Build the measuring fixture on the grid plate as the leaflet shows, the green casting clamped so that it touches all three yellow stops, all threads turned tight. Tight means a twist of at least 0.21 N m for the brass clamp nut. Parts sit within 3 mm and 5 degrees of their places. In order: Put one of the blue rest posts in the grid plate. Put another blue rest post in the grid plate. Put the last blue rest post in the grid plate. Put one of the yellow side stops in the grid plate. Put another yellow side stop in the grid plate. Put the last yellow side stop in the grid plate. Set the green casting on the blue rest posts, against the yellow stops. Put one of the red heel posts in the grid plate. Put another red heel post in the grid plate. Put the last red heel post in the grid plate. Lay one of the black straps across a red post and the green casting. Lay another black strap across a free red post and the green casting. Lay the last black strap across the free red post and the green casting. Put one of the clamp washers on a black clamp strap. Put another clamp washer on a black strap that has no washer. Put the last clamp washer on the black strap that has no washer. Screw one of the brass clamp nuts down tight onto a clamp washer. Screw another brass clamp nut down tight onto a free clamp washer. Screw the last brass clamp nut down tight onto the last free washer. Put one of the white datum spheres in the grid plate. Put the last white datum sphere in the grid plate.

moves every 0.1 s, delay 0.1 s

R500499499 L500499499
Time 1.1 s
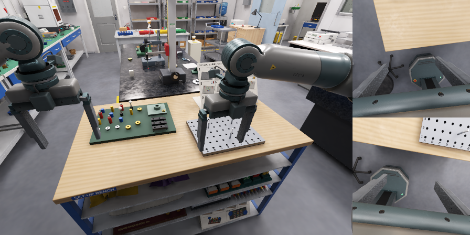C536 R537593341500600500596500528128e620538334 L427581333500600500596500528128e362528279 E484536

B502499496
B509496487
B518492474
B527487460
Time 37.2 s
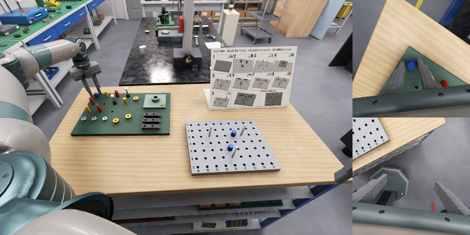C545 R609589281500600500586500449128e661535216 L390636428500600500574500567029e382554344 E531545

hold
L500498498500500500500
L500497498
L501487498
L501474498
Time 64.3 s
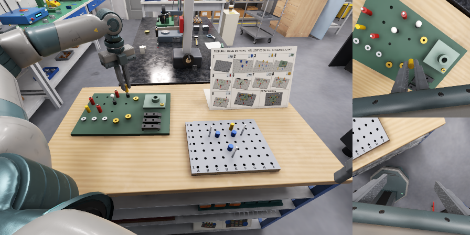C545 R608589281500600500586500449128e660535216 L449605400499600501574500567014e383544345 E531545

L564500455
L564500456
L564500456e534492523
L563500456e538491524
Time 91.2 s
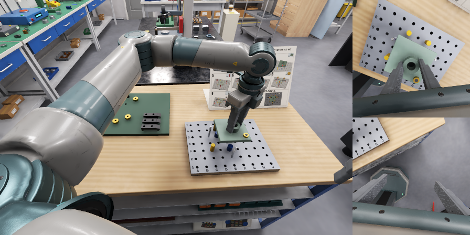C545 R608590281500600500586500449128e660536216 L555614351500600500579500561041e471549368 E531545

hold
hold
L499503499
L499510499500499500500
L499518498e502509500
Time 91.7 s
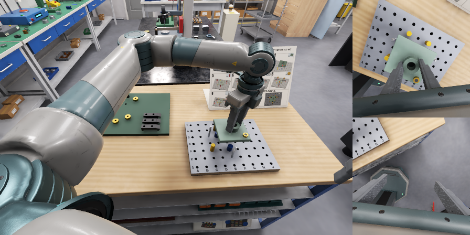C545 R608590281500600500586500449128e660536216 L555615351500600500579500561041e471550368 E531545

L499522499e500511500
L499522499
L498519499
L497513500
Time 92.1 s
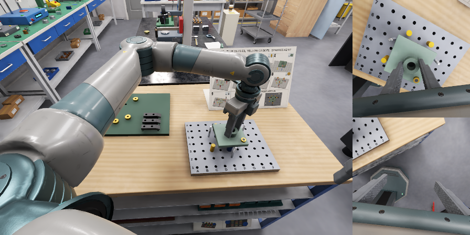C545 R608590281500600500586500449128e660536216 L555623351500600500579500561041e472554368 E531545

L497508501
L497503501
hold
hold
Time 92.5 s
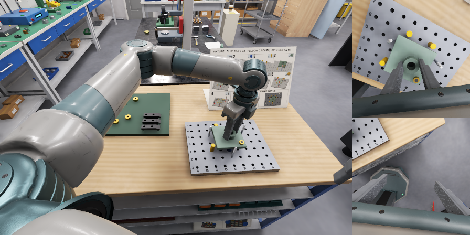C545 R608590281500600500586500449128e660536216 L554626351500600500579500561041e471555368 E531545

hold
L497498501
L495498502
L495499503
L496501501
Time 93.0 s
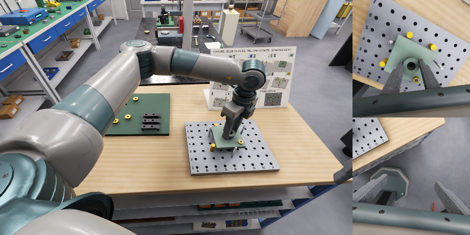C545 R608590281500600500586500449128e660536216 L553626352500600500579500561041e470555369 E531545

L498501500
hold
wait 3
L499498500
hold
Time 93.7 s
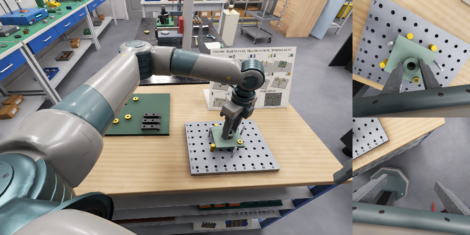C545 R608590281500600500586500449128e660536216 L553626352500600500579500561041e470555369 E531545

hold
hold
L499498499500500500500
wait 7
L499499500500500500510
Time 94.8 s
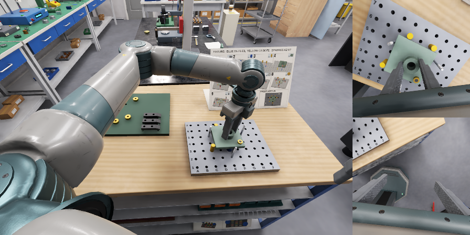C545 R608590281500600500586500449128e660536216 L553626352500600500579500561041e470555369 E531545

hold
hold
hold
L498498499
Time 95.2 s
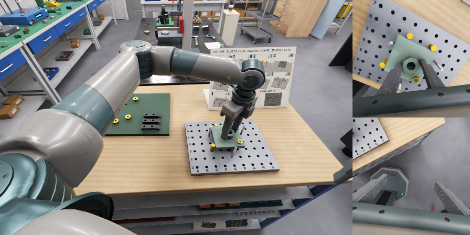C545 R608590281500600500586500449128e660536216 L553626352500600500579500561051e470555369 E531545

L498490499
L496479500
L484468508
L469463516
L452468526
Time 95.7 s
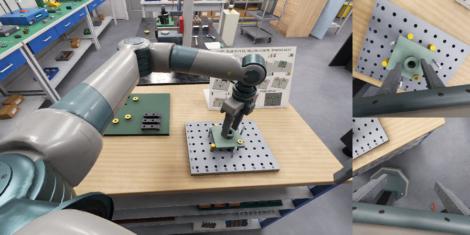C545 R608590281500600500586500449128e660536216 L551620354500600500579500561051e466551369 E531545

L441477532500499499500
L435487536
L433494537500499500500
L432497537500499501500
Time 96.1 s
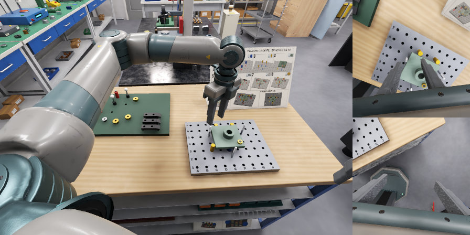C545 R608590281500600500586500449128e660536216 L534613364501600500578499562051e446549370 E531545

L432499537e438499492
L432499537500499501500
L432499537500499500500
L432499537
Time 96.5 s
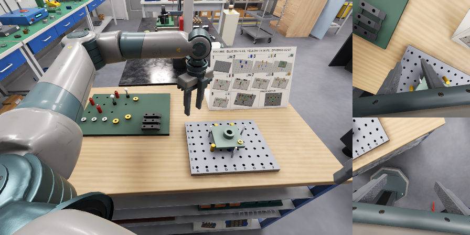C545 R608590281500600500586500449128e660536216 L512612376500600500578500563051e425549367 E531545

L432499537500498500500
L432499538
L432499538
L432499537500499501500e460498481
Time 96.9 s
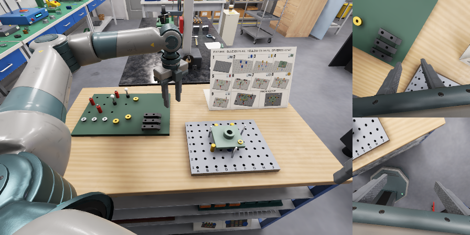C545 R608590281500600500586500449128e660536216 L491612388501600500577499564051e408550361 E531545

L432499537
L432499537
L432499537501499501500
L432500537
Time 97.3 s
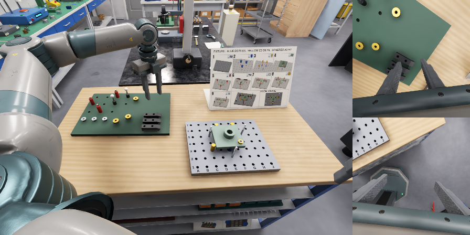C545 R608589281500600500586500449128e660536216 L470612400501600499576500564051e396549355 E531545

L432500537501498501500
L432502537
L433503537
L433506536501499500500e490501493
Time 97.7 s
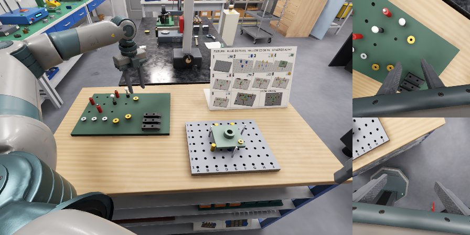C545 R608589281500600500586500449128e660536216 L448613412500600500575500566051e389550350 E531545

L434508536501499500500e494501496
L438514534e500501499
L444519531501499501500
L458522523501499501500
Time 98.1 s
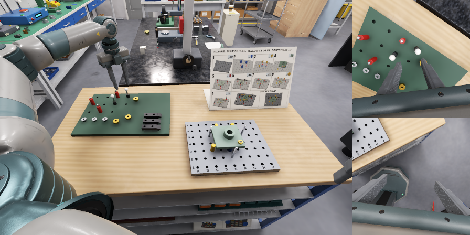C545 R609590281500600500586500449128e661536216 L428616424501600499575500566051e388551349 E531545

L473522514
L487516507
hold
hold
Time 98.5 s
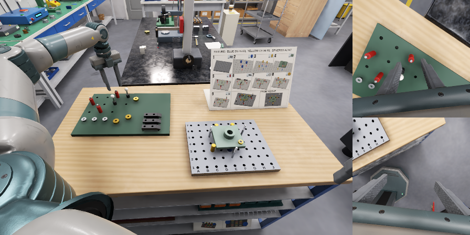C545 R609590281500600500586500449128e661536216 L419623429500600500574500567051e388553349 E531545

L500500499
hold
hold
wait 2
L501498498
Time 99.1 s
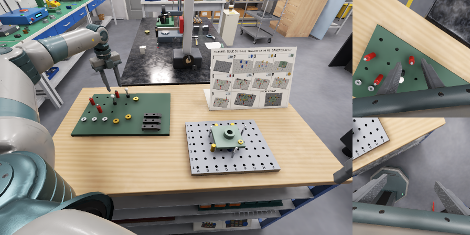C545 R608590281500600500586500449128e661536216 L418624429500600500574500567051e388553349 E531545

L502498498
L502498498
L502498498
hold
hold
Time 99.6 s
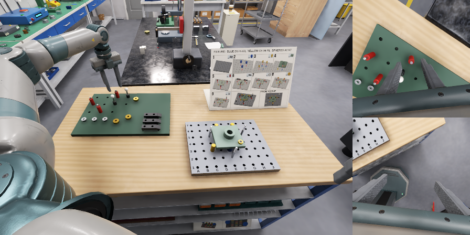C545 R608590281500600500586500449128e661536216 L419624429500600500574500567051e388553349 E531545

hold
L500502499500500500480
L500508499
L500519498
L500528498
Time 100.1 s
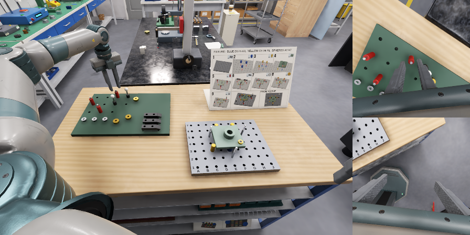C545 R608590281500600500586500449128e661536216 L419625429500600500574500567031e388554349 E531545

L500526498
L500518499
hold
hold
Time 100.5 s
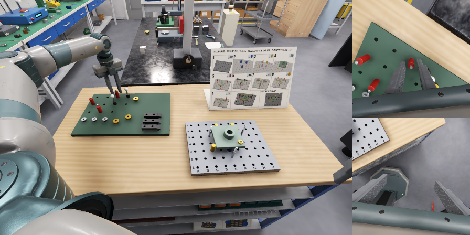C545 R608590281500600500586500449128e661536216 L419633429500600500574500567031e389556349 E531545

hold
hold
L500499498500500500468
hold
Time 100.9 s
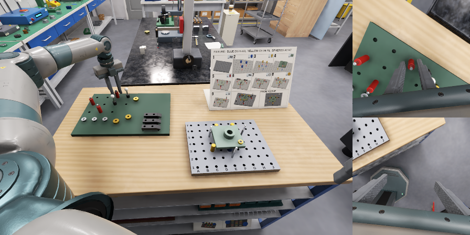C545 R608590281500600500586500449128e661536216 L419634429500600500574500567026e389556349 E531545

hold
L501498499
L501492499
L501480499
L503463498
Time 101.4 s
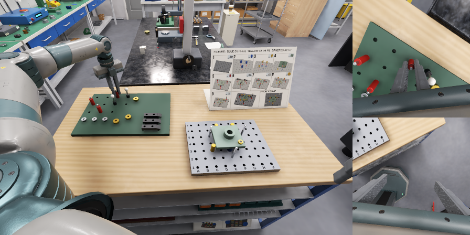C545 R608590281500600500586500449128e661536216 L419633429500600500574500567016e389556349 E531545

L506446495500499500500
L515436491
L527434487500498500500
L540441482
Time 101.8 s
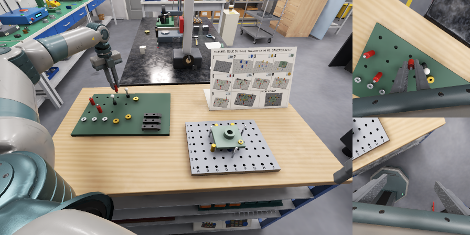C545 R609590281500600500586500449128e661536216 L422617428500600500574500568016e388551349 E531545

L551450477500498500500e512483509
L558460474
L563469471500498500500
L567478469
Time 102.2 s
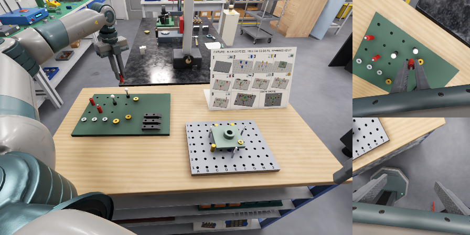C545 R608591281500600500586500449128e661536216 L437602421500600501572500569016e391547351 E531545

L569485468
L570490468499499499500
L571494468499498499500e532493518
L571497468
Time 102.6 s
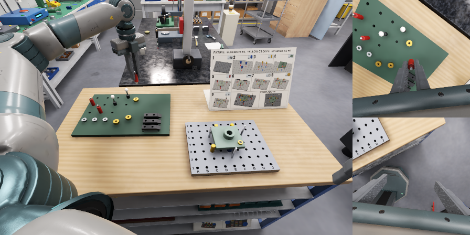C545 R608591281500600500586500449128e661536216 L459598412500600501571500570016e398546356 E531545

L571498468
L570498468500498500500
L570499468
L570499468
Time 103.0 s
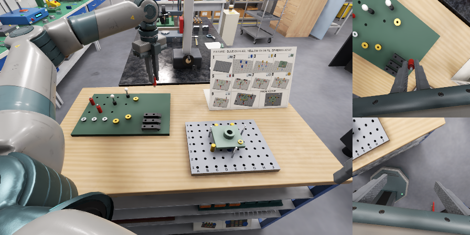C545 R608590281500600500586500449128e660536216 L482597402500600500570500572016e410543362 E531545

L571499468500499499500
L571498468500498499500e555494516
L570498468
L570498468500498499500
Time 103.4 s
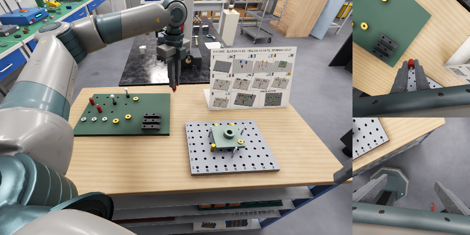C545 R608590281500600500586500449128e660536216 L504597393500600500569500573016e427542367 E531545

L570499468
L570499468
L570499468500498500500
L570499468
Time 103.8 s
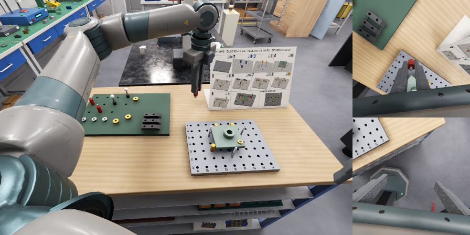C545 R608590281500600500586500449128e660536216 L527597383500600500567500574016e446541370 E531545

L570499468500498499500
L570499468e568496494
L570500468500499499500e570495490
L568505469500498499500
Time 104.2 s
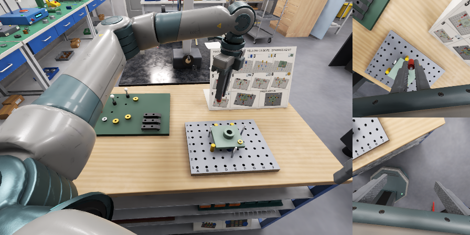C545 R608590281500600500586500449128e660536216 L549597374500600500566500575016e468539368 E531545

L566514470
L560528473
L551543477501499499500
L538554483501498499500
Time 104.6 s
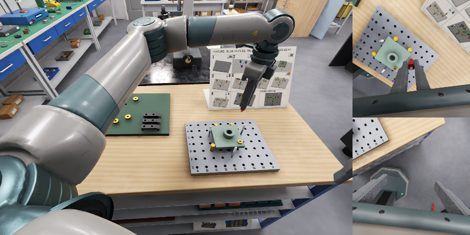C545 R608590281500600500586500449128e660536216 L570602365500600500565501576016e487542364 E531545

L525561488
L514557493
L506546496500499499500
L502531498
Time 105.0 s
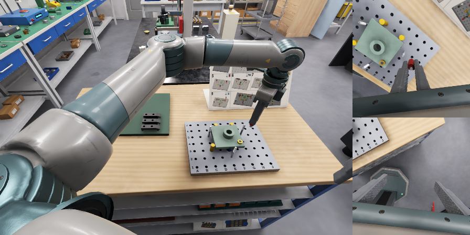C545 R608590281500600500586500449128e660536216 L579620361500600500563500577016e494552362 E531545

hold
hold
hold
hold
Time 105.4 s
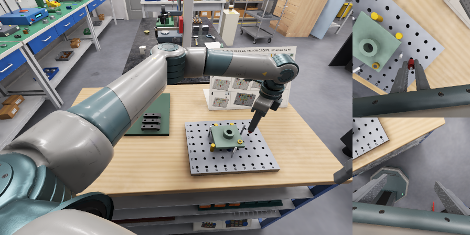C545 R608590281500600500586500449128e660536216 L579626361500600500563500578016e494555362 E531545

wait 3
L497500500
L497500501
hold
hold
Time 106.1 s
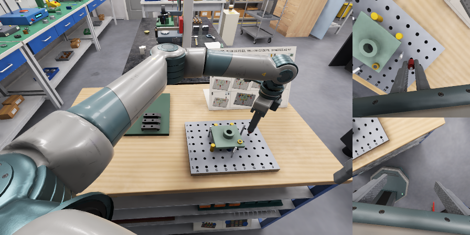C545 R608590281500600500586500449128e660536216 L579627361500600500563500578016e493555362 E531545

hold
L498499499
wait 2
L499500500
L499503499
L499505499
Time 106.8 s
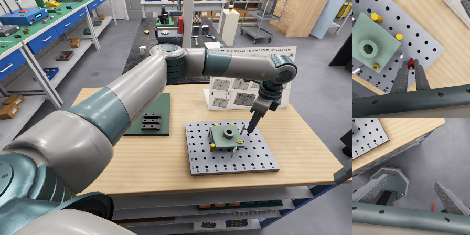C545 R608590281500600500586500449128e660536216 L579627361500600500563500578016e493555362 E531545

L499506499
L499506500
L499506500
L499507500
